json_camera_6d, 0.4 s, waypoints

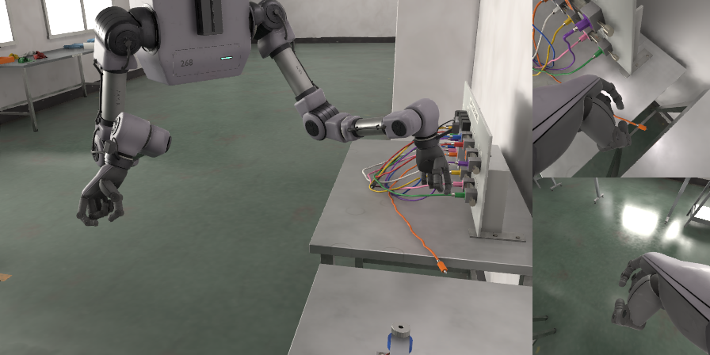R -365 107 1152, 26 95 -16, -92 29 26, 12, tips 15 28 108, 23 65 109, 5 43 74, -11 40 66, -27 38 60. L 470 46 1358, 1 97 -25, -49 -21 -84, 11, tips 16 -28 108, 22 -64 110, 5 -44 74, -11 -40 66, -27 -37 59. Base. Camera 710, -4 -94 -35
{"right": {"position": [-0.365, 0.107, 1.152], "rotation": [-0.290, -0.082, -0.954, -0.922, 0.291, 0.255], "gripper": 0.012, "thumb": [0.015, 0.028, 0.108], "index": [0.023, 0.065, 0.109], "middle": [0.005, 0.043, 0.074], "ring": [-0.011, 0.040, 0.066], "little": [-0.027, 0.038, 0.060]}, "left": {"position": [0.470, 0.046, 1.358], "rotation": [0.871, -0.128, -0.475, -0.492, -0.215, -0.844], "gripper": 0.011, "thumb": [0.016, -0.028, 0.108], "index": [0.022, -0.064, 0.110], "middle": [0.005, -0.044, 0.074], "ring": [-0.011, -0.040, 0.066], "little": [-0.027, -0.037, 0.059]}, "base": [0.000, 0.000, 0.000]}

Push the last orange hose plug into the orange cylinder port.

{"right": {"position": [-0.365, 0.107, 1.151], "rotation": [-0.290, -0.082, -0.954, -0.922, 0.291, 0.255], "gripper": 0.012, "thumb": [0.015, 0.028, 0.108], "index": [0.023, 0.065, 0.109], "middle": [0.005, 0.043, 0.074], "ring": [-0.011, 0.040, 0.066], "little": [-0.027, 0.038, 0.060]}, "left": {"position": [0.469, 0.046, 1.358], "rotation": [0.871, -0.128, -0.475, -0.492, -0.214, -0.844], "gripper": 0.011, "thumb": [0.015, -0.028, 0.109], "index": [0.022, -0.065, 0.110], "middle": [0.005, -0.044, 0.074], "ring": [-0.011, -0.040, 0.066], "little": [-0.027, -0.037, 0.059]}, "base": [0.039, -0.048, -0.004]}
